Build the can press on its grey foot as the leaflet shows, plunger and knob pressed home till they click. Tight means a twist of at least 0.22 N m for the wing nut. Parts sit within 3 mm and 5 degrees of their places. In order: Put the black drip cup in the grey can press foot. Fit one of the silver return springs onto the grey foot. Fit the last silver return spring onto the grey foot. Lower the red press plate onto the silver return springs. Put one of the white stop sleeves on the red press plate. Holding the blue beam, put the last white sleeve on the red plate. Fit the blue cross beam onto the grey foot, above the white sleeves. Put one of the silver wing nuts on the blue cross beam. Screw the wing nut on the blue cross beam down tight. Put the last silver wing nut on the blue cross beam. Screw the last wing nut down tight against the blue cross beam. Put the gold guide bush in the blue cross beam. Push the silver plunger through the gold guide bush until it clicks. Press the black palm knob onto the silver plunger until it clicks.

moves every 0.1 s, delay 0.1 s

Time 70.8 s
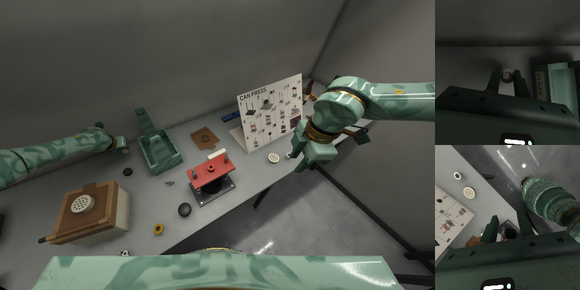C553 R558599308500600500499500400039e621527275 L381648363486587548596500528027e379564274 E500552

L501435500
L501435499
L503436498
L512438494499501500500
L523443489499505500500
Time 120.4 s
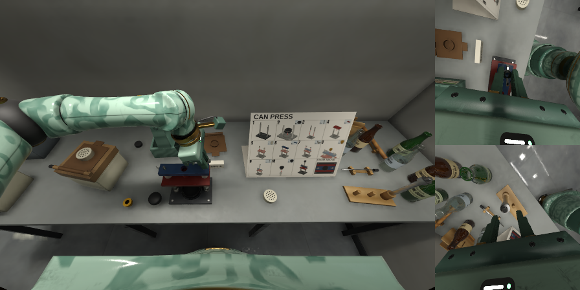C553 R676608302500600500450500413038e636540243 L489606312526597500499500400017e404551299 E500552

L499507500
L500506500
L500506500
L500505499500503500500
L500503499500520500500
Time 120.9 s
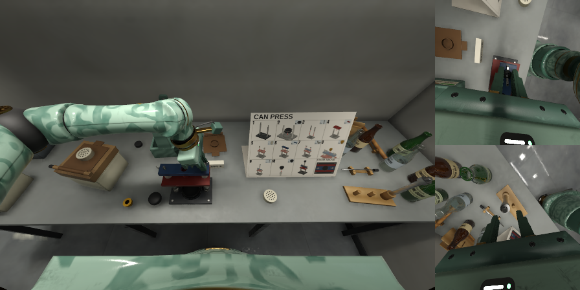C553 R676608302500600500450500413038e636540243 L488610312526596501499501400017e403554298 E500552

L499501498500539500500
L499501498501547500500
L499501499501549500500
L499501499501549500500
L498501500501549500500
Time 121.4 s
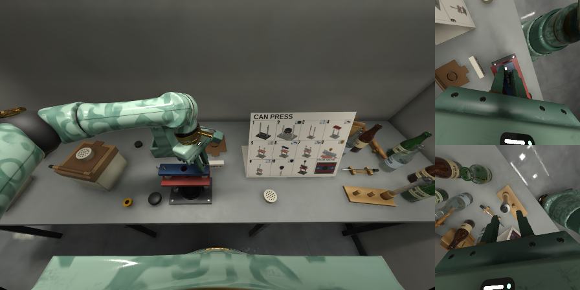C553 R676608302500600500450500413038e636540243 L488611312520597484437500422016e407556300 E500552

L498501500501549500500
L498501500501549500500
L499501501501549499500
L499501501501546499500
L500501501501529499500
